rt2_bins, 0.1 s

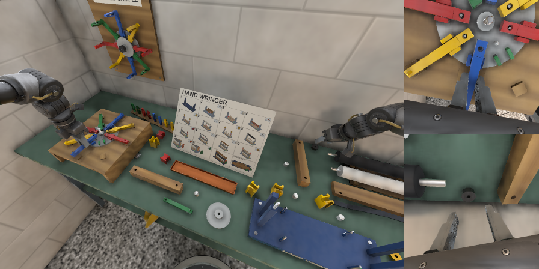R 628 -569 84, 44 -1 -90, 1 100 0, 46. L 584 509 121, 0 0 -100, -36 -93 0, 13. Base. Head 0 47. Camera 130 0 666, 68 0 -73, 0 -100 0

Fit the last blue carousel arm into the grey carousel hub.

0 128 128 128 128 128 128 149 128 128 126 128 128 128 255 128 128 128 128 128
